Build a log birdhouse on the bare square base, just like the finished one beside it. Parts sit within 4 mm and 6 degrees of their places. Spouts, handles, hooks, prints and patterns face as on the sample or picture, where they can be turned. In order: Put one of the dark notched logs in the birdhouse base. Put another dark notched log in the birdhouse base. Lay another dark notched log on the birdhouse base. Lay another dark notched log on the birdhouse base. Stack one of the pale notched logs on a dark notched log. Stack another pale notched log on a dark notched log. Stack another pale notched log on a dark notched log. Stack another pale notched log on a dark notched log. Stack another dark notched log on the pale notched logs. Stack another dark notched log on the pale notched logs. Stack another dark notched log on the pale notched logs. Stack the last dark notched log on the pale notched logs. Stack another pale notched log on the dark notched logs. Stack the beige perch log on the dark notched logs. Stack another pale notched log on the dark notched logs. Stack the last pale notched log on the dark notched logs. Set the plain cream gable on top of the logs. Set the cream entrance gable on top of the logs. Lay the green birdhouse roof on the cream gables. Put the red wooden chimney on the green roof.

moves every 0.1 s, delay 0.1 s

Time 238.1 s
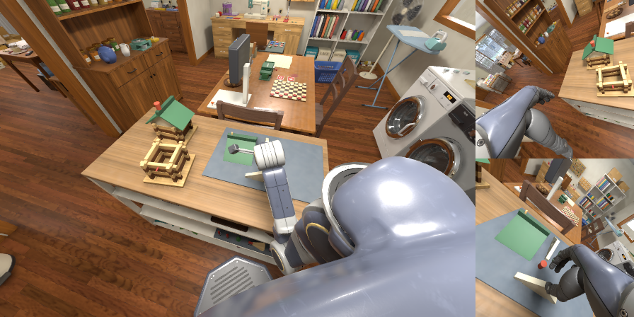C552 R527627343501600507525493597026t515526625i523568626m507568626r490540566l478539559e542635264 L384555289500600500547500412096t515512623i521394624m504394625r487393622l472396602e375557213 E472551

R506521498
R502513500
R501506500
hold
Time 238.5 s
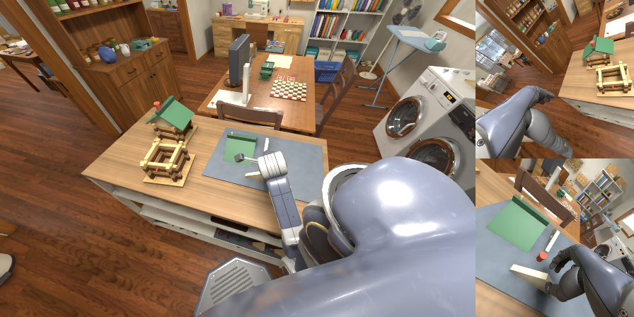C552 R532637342502600506529493596026t515526625i523568626m507568626r490540566l478539559e547634255 L384555289500600500547500412096t515512623i521394624m504394625r487393622l472396602e375557213 E472551

hold
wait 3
R500499500
hold
R500500500
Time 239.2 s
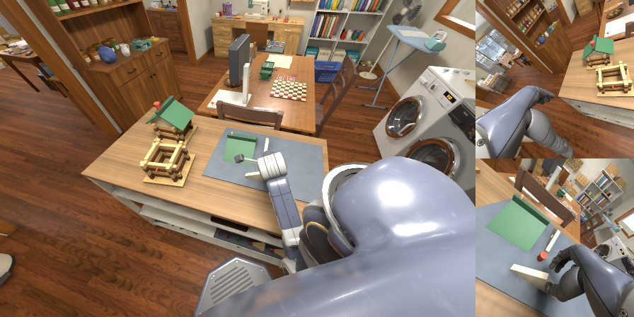C552 R532638342502600506529493596026t515526625i523568626m507568626r490540566l478539559e548634254 L384555289500600500547500412096t515512623i521394624m504394625r487393622l472396602e375557213 E472551

hold
hold
R500503500
R500506500500501501500
R500509500
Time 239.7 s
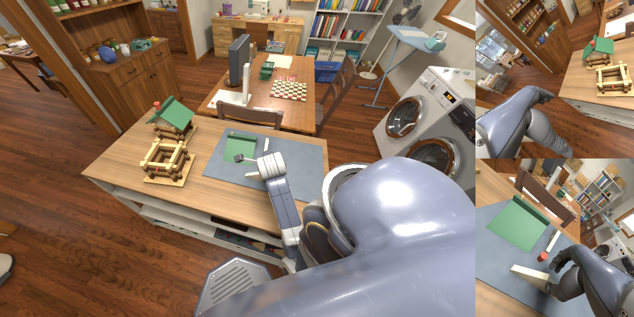C552 R531638342502600506529493596026t515526625i523568626m507568626r490540566l478539559e548634254 L384555289500600500547500412096t515512623i521394624m504394625r487393622l472396602e375557213 E472551

R500511500
R501511499
R501509499
R501506500
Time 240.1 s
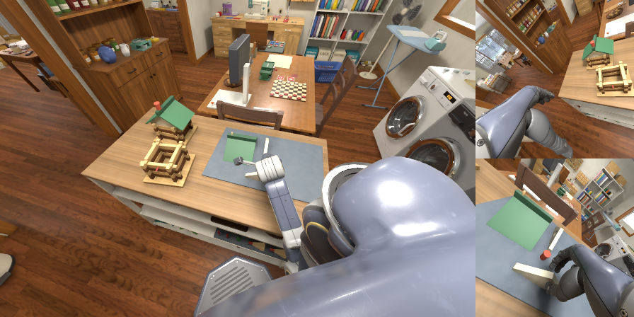C552 R531642342502600506530493595026t515526625i523568626m507568626r490540566l478539559e549633252 L384555289500600500547500412096t515512623i521394624m504394625r487393622l472396602e375557213 E472551

R501504500501500500500
hold
hold
hold
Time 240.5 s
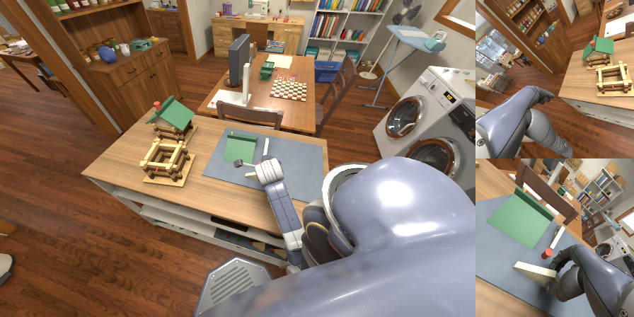C552 R531645342502600507530493595026t515526625i523568626m507568626r490540566l478539559e550633250 L384555289500600500547500412096t515512623i521394624m504394625r487393622l472396602e375557213 E472551

Rt500506500i500494500m500494500
hold
Rt500506500i500494500m500494500
Rt500505500i500494500m500494500
Ri500494500m500494500
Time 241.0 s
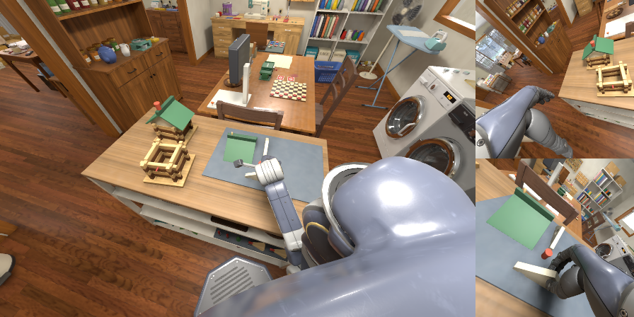C552 R531645342502600507530493595015t516532625i524562626m507562626r490540566l478539559e550633250 L384555289500600500547500412096t515512623i521394624m504394625r487393622l472396602e375557213 E472551

Rt500504499i500498499m500498499
Rt500511496i499496498m499496497r500500498l501500499
Rt501517494i499494497m499494496r500500497l501500497
R501496499t501517494i499492497m499492496r500500497
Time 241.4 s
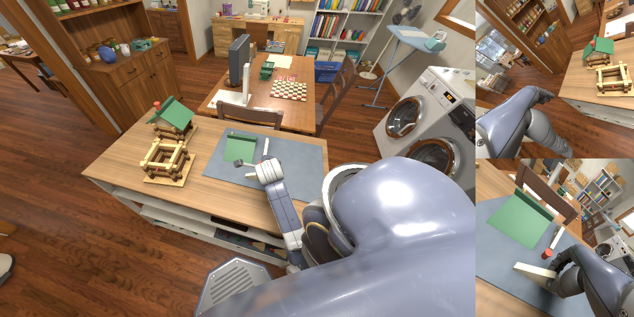C552 R531644342502600507530493595013t515532625i524560626m507560626r490540566l478539559e550633250 L384555289500600500547500412096t515512623i521394624m504394625r487393622l472396602e375557213 E472551

R501490499r500500497l501500497
R501479500r500500497
R500466501r500500497l500500498
R497457504
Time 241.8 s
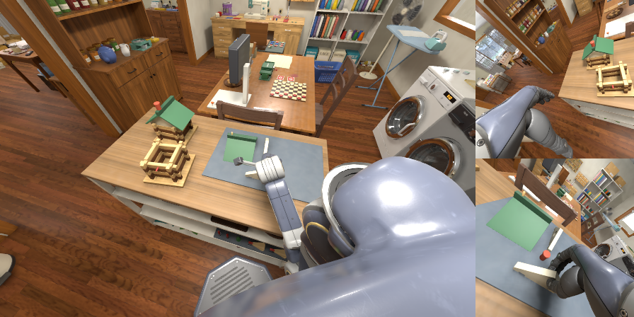C552 R531640342502600507530493595011t515534624i524559625m506560625r490540561l479539555e548634253 L384555289500600500547500412096t515512623i521394624m504394625r487393622l472396602e375557213 E472551

R494454507500499500500t502516495r500501497l500500498
R490454513
R485457520499498500500l500501498
R480464526r499501498
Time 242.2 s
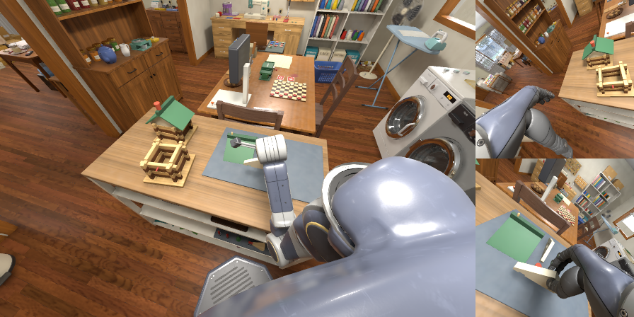C552 R528620346502600508529492595011t515533624i524559625m506560625r491541558l479539553e537634274 L384555289500600500547500412096t515512623i521394624m504394625r487393622l472396602e375557213 E472551

R477472530500499500500
R473480534501498500500
R471487537r500502499l500501499
R469493539500498501500
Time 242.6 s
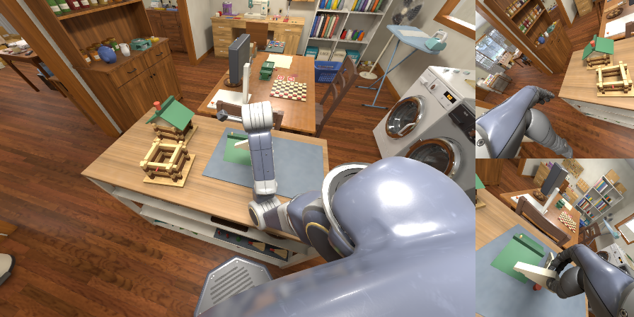C552 R518608359502600507526493596011t515533624i524559625m506560625r490541556l478540552e525625295 L384555289500600500547500412096t515512623i521394624m504394625r487393622l472396602e375557212 E472551

R468497540
R465499539501498500500
R462500537
R459500532501498501500
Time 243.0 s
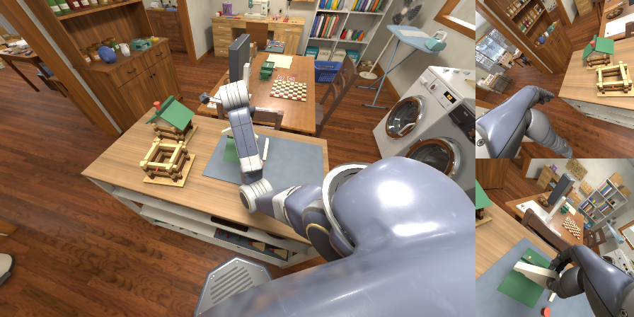C552 R505606375502600506524494597011t515533624i524559625m506560625r490543556l478541551e517617304 L384555288500600500547500412096t515512623i521394624m504394625r487393622l472396602e375557212 E472551

R455500524501498501500
R452500516501498501500
R449500508
R448500499501498501500
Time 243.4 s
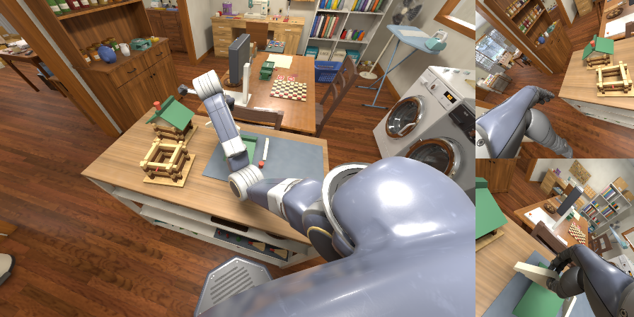C552 R484606388502600506521494598011t515533624i524559625m506560625r490543556l478541551e509608310 L384555288500600500547500412096t515512623i521394624m504394625r487393622l472396602e376557212 E472551

R448500491
R448500486501498501500
R449500483
R450499483501498500500
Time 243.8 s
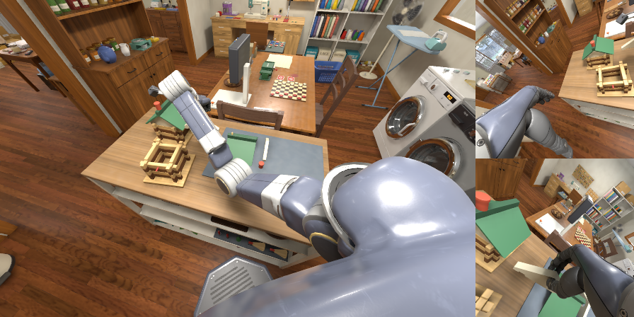C552 R460606386501600507519493598011t515533624i524559625m506560625r490543556l478541551e500600309 L384555288500600500547500412096t515512623i521394624m504394625r487393622l472396602e376557212 E472551

R451499483
R452500483500499501500
R455500483500499501500
R464503486
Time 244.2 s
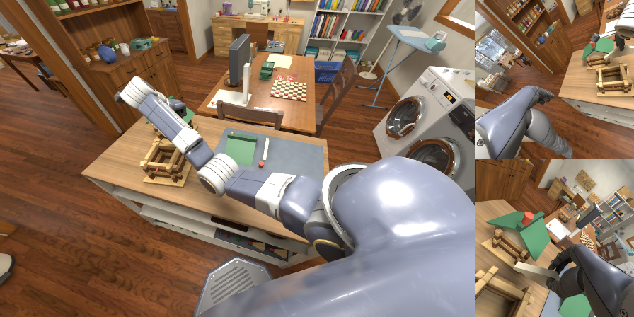C552 R440606380502600507517493598011t515533624i524559625m506560625r490543556l478541551e490590306 L385555288500600500547500412096t515512623i521394624m504394625r487393622l472396602e376557212 E472551

R475507490
R487510494
R496510498
R501508499
